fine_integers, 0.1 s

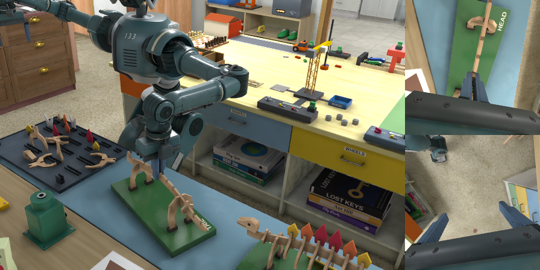R 367 -480 280, -1 0 -100, 100 2 -1, 110. L 366 551 131, -1 -6 -100, -100 9 0, 5. Base. Camera 875 1272 745, -60 -64 -49, -74 67 3
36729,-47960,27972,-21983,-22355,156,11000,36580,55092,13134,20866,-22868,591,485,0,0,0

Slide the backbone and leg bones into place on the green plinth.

36718,-48003,27919,-21982,-22351,147,11000,36644,55139,12735,20932,-23052,369,45,1,-2,-2
